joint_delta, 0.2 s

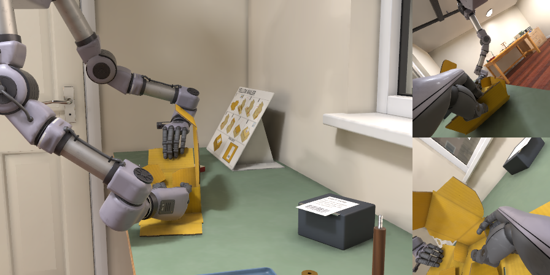R joints -1 7 57 112 -58 -28, 380 -78 869, 2 100 -3, 98 -2 -17, 20, tips 15 22 125, 23 71 126, 5 43 74, -11 40 66, -27 38 60. L joints 18 17 54 81 -106 -114, 371 225 890, -13 -54 -83, 19 81 -55, 0, tips 15 -39 124, 21 -53 126, 5 -52 126, -11 -49 121, -29 -50 109. Torso joints 725. Base. Camera 366 -1242 1180, 8 98 -16, 100 -9 -1

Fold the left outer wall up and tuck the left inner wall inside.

R464492582427548633502t499500499i500506500m500500500r500500500l500500500 L499500502500499501500t500484494i499515494m500501499r500501500l499500500 B500500500
